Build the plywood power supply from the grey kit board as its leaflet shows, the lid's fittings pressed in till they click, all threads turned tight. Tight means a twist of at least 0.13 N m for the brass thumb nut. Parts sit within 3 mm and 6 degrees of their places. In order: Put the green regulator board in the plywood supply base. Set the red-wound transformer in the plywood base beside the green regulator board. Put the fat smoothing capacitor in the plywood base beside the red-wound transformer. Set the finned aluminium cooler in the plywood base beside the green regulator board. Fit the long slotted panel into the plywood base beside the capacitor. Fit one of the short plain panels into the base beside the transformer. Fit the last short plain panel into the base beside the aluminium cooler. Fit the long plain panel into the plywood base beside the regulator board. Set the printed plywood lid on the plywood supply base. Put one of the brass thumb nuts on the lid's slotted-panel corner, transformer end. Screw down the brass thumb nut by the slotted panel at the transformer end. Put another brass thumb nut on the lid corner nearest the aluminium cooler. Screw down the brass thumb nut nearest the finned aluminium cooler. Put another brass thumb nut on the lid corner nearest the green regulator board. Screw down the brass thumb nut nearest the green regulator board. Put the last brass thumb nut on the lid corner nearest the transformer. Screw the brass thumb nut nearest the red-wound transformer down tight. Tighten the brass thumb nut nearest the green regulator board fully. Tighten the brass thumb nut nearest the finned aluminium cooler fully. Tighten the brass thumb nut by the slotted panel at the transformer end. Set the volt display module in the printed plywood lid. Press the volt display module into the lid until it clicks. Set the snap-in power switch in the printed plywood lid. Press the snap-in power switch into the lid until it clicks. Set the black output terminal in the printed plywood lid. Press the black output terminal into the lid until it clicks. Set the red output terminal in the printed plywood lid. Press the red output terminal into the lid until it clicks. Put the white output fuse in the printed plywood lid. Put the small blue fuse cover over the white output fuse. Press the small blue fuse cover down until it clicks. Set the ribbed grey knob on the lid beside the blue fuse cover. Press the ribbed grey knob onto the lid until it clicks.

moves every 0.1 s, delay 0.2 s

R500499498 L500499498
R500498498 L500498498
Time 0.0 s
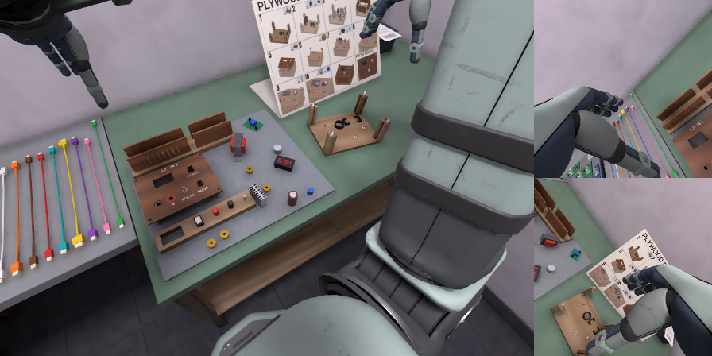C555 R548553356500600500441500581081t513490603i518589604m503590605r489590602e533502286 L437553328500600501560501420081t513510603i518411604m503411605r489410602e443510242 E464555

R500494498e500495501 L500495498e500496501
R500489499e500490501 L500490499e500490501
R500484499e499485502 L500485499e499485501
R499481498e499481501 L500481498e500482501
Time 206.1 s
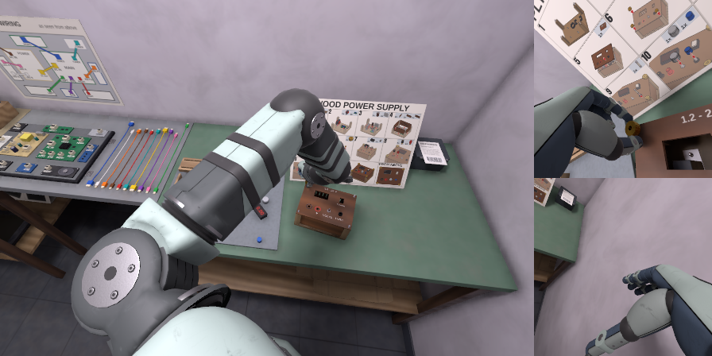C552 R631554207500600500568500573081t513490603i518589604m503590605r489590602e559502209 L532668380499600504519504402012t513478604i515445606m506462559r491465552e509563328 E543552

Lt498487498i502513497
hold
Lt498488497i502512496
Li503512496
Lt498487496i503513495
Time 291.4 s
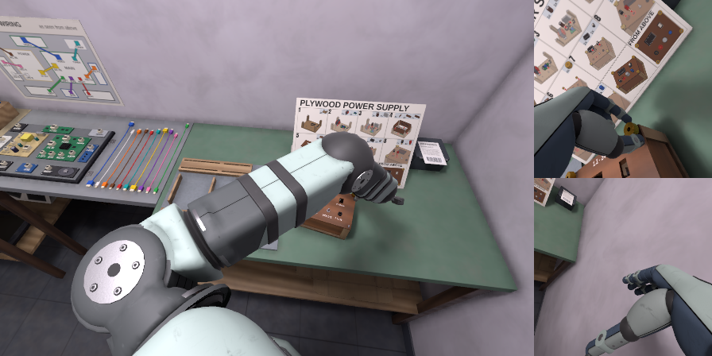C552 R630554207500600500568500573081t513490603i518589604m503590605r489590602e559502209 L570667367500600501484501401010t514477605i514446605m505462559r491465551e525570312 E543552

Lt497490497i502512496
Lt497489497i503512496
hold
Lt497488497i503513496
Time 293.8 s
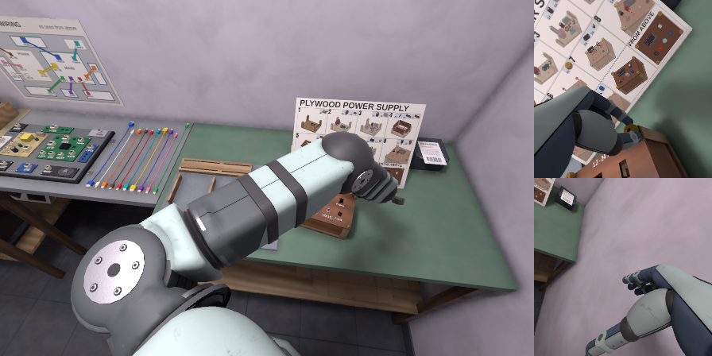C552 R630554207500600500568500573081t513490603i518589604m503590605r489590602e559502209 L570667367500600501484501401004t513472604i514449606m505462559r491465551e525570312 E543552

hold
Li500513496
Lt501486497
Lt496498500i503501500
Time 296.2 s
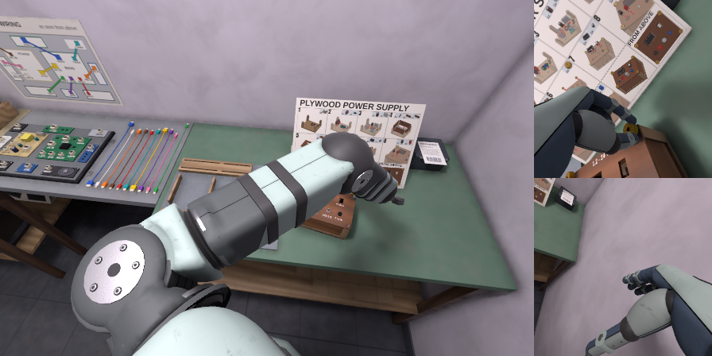C552 R630554207500600500568500573081t513490603i518589604m503590605r489590602e559502209 L570667367500600501484501401001t508471605i520452606m505462559r491465551e525570312 E543552

Lt494501500i506496500
Lt495502500i504495500
Lt501504499i500494500
Lt508506499i493493500
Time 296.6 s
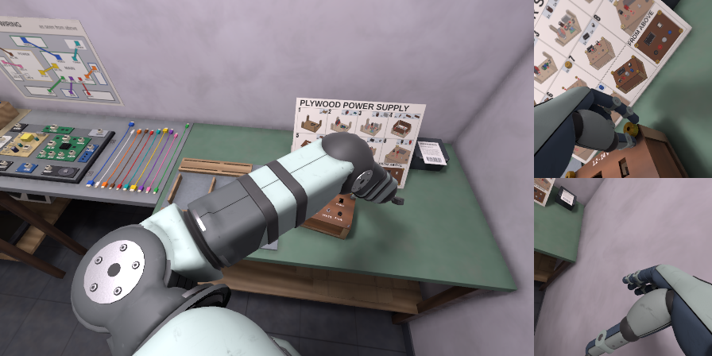C552 R630554207500600500568500573081t513490603i518589604m503590605r489590602e559502209 L570667367500600501484501401002t502472605i525453605m505462559r491465551e525570312 E543552

Lt512506500i489494500
Lt510503500i489498500
Lt506497500i494504500
Lt503490498i499511498
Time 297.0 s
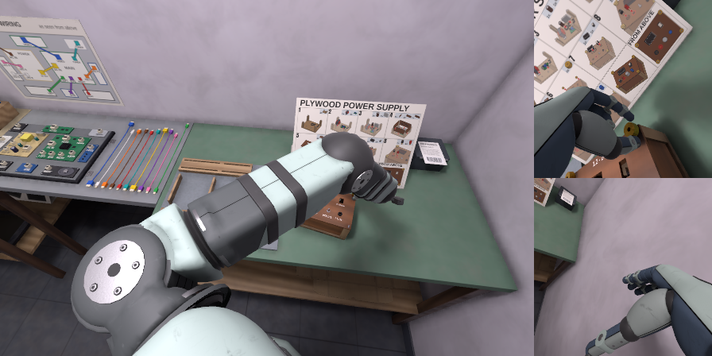C552 R630554207500600500568500573081t513490603i518589604m503590605r489590602e559502209 L570667367500600501484501401011t510477605i517445605m505462559r491465551e525570312 E543552

Lt501486497i501514497
Lt498489497i502513496
Lt498490497i502512496
Lt498489497i503512496
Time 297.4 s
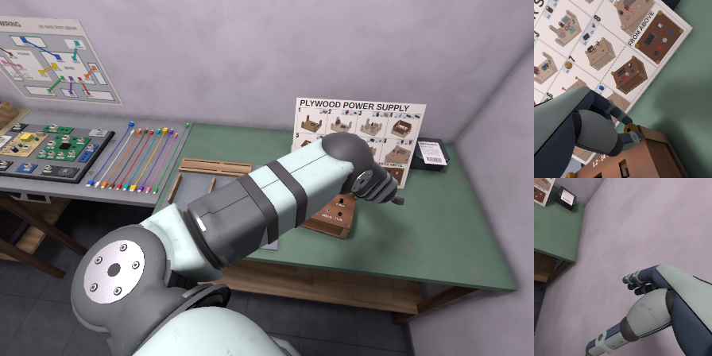C552 R630554207500600500568500573081t513490603i518589604m503590605r489590602e559502209 L570667367500600501484501401004t514472604i513449606m505462559r491465551e525570311 E543552

Lt498489497
Lt498488497i503513496
Lt498487497i503513496
Li502513496
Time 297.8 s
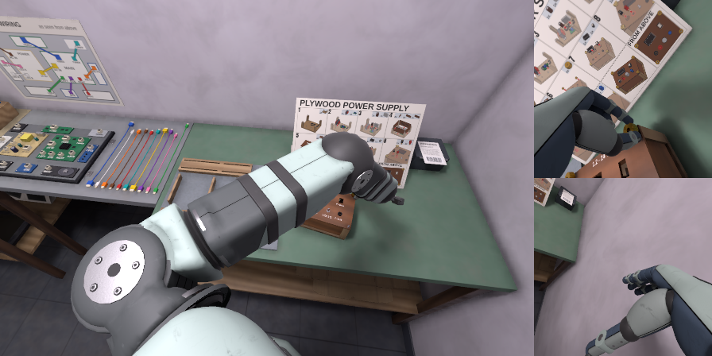C552 R630554207500600500568500573081t513490603i518589604m503590605r489590602e559502209 L570667367500600501484501401004t512472604i515449606m505462559r491465551e525570312 E543552

Lt499486497i500513496
Li499512496
Lt495498500i503501500
Lt494500500i505497500
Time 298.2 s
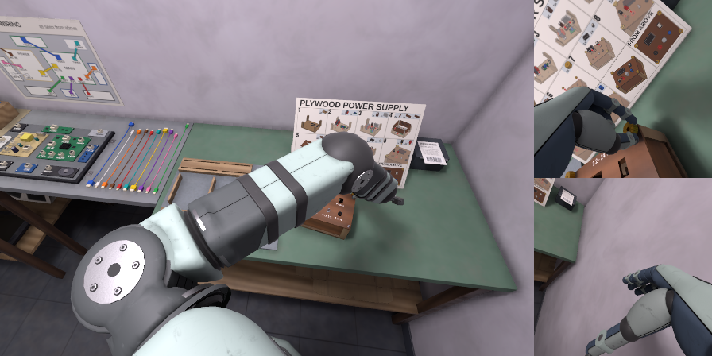C552 R630554207500600500568500573081t513490603i518589604m503590605r489590602e559502209 L570667367500600501484501401001t507471605i520453606m505462559r491465551e525570312 E543552

Lt495501500
Lt498503499i501494500
Lt505506499i495493500
Lt510506500i490494500
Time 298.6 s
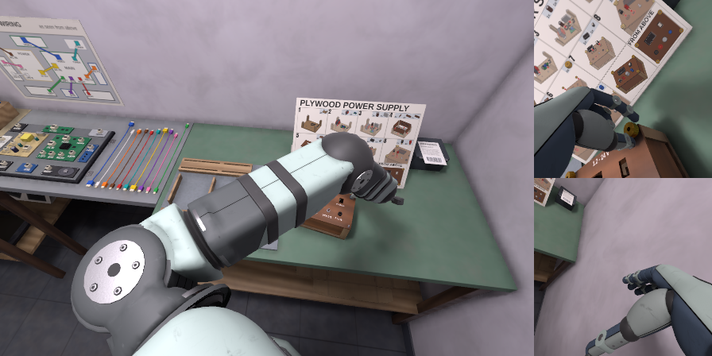C552 R630554207500600500568500573081t513490603i518589604m503590605r489590602e559502209 L570667367500600501484501401002t501472605i525452605m505462559r491465551e525570312 E543552

Lt512505500i489496500
Lt509500500i493501500
Lt505493499i498508499
Lt502487497i501513497
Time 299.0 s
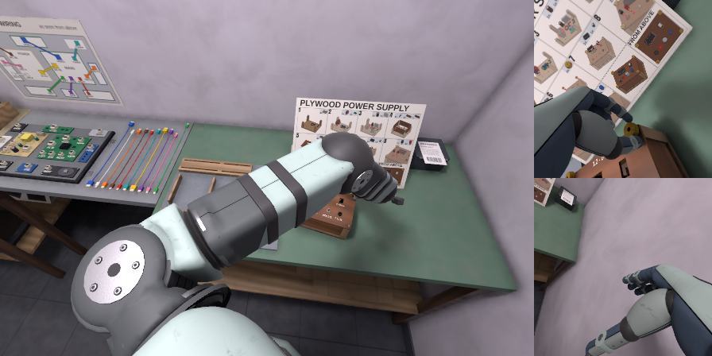C552 R630554207500600500568500573081t513490603i518589604m503590605r489590602e559502209 L570667367500600501484501401011t512477605i515445605m505462559r491465551e525570312 E543552

Lt498487497i502514496
hold
Lt497490497
Lt497489497i502512496
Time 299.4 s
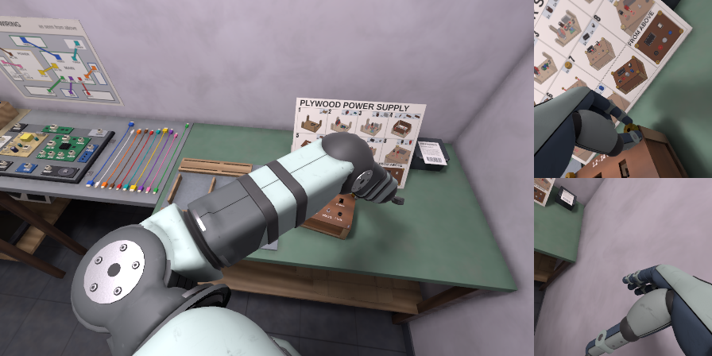C552 R630554207500600500568500573081t513490603i518589604m503590605r489590602e559502209 L570667367500600501484501401004t514472604i514449605m505462559r491465551e525570311 E543552

Lt498488497i503513496
Lt498488497
Lt498487497i502513496
Li501513496
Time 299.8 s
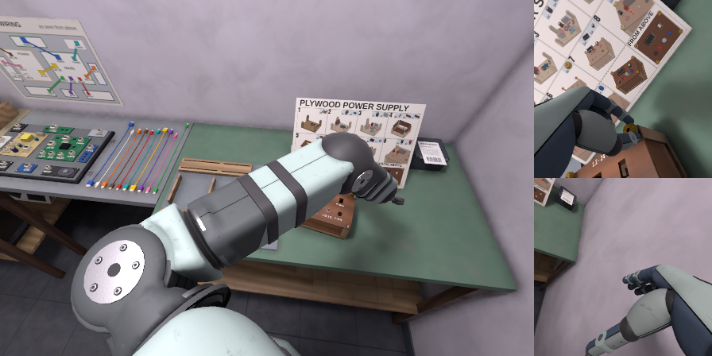C552 R630554207500600500568500573081t513490603i518589604m503590605r489590602e559502209 L570667367500600501484501401003t511472604i517450606m505462559r491465551e525570312 E543552

Lt500486497
Lt496497500i503501500
Lt495500500i504498500
Lt494501500i505496501
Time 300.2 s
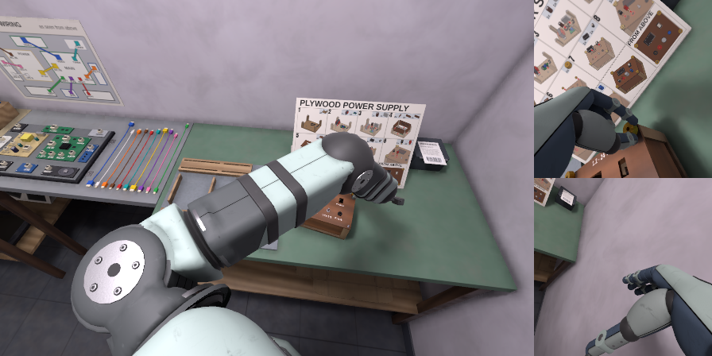C552 R630554207500600500568500573081t513490603i518589604m503590605r489590602e559502209 L570667367500600501484501401000t507471605i521455605m505462559r491465551e525570312 E543552

Lt497502499i503495500
Lt502504499i497494500
Lt509506500i492493500
Lt512506500i488495500
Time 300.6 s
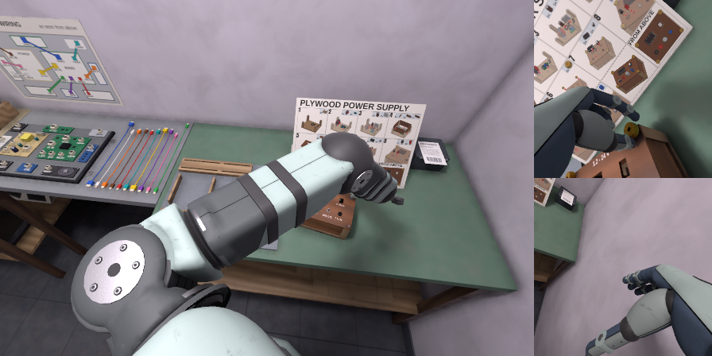C552 R630554207500600500568500573081t513490603i518589604m503590605r489590602e559502209 L570668367500600501484501401003t501472605i526451606m505462559r491465551e525570311 E543552

Lt510502500i491499500
Lt506496499i495505499
Lt502489498i499512498
Lt501486497i502514497
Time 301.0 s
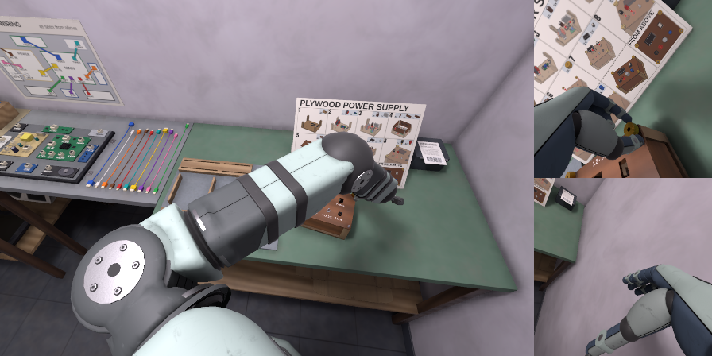C552 R630554207500600500568500573081t513490603i518589604m503590605r489590602e559502209 L570667367500600501484501401011t513477605i514445606m505462559r491465551e525570312 E543552

Lt498489498i502513497
hold
Lt497489497i502512496
Li503513496
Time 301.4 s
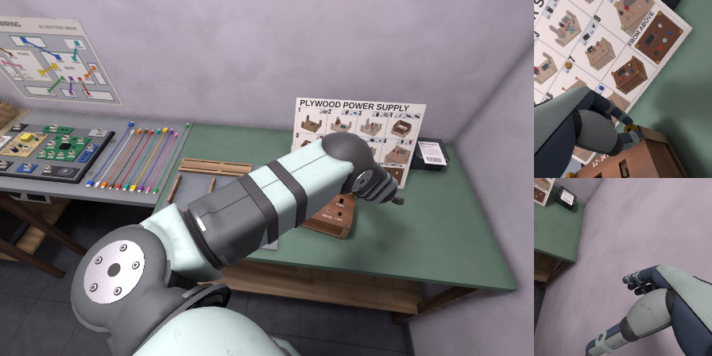C552 R630554207500600500568500573081t513490603i518589604m503590605r489590602e559502209 L570667367500600501484501401004t514472604i514449606m505462559r491465551e525570311 E543552

Lt497488497
Li503513495
Lt498487497
Lt499486497i501513496
